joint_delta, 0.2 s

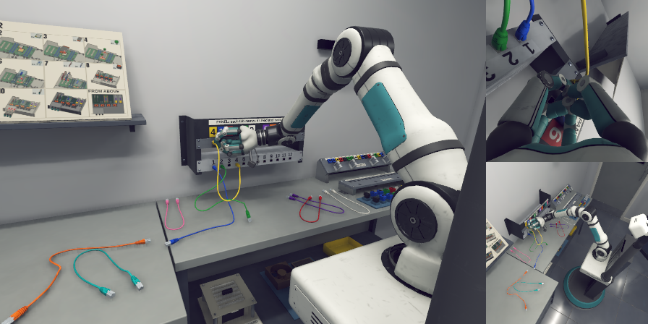R joints 7 35 95 94 69 -129, 733 151 1113, 43 88 -18, 8 15 98, 5, tips 0 0 137, -14 5 115, 10 12 139, -2 15 139, 20 7 90. Torso joints 654. Base. Camera -142 447 1308, 87 -40 -27, -41 -91 2

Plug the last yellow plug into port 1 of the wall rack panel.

R497503495515488497498t500513487i495501492m494493496r500492496l500499504 B500500500
